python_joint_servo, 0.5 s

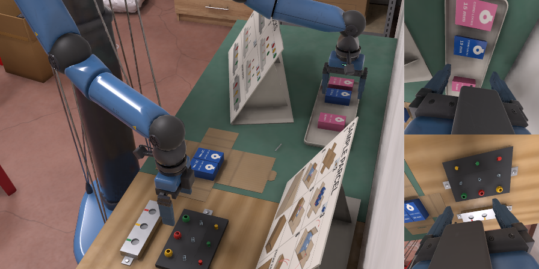R joints -15 27 56 0 -83 -21, 570 -81 94, 0 0 -100, 60 -80 0, 94. L joints 44 28 50 1 -79 84, 450 564 76, 1 -1 -100, 79 62 0, 94. Torso joints 837. Base. Camera 1336 -427 1012, -67 37 -65, 53 84 -6
right.servo_j([-0.267, 0.469, 0.974, 0.002, -1.443, -0.374])
right.gripper.move(0.094)
left.servo_j([0.760, 0.493, 0.877, 0.010, -1.370, 1.475])
left.gripper.move(0.094)
torso.move(0.837)
base.move(0.000, 0.000, 0.000)

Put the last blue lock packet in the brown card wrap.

right.servo_j([-0.267, 0.470, 0.972, 0.002, -1.442, -0.374])
left.servo_j([0.854, 0.469, 0.906, 0.004, -1.375, 1.382])
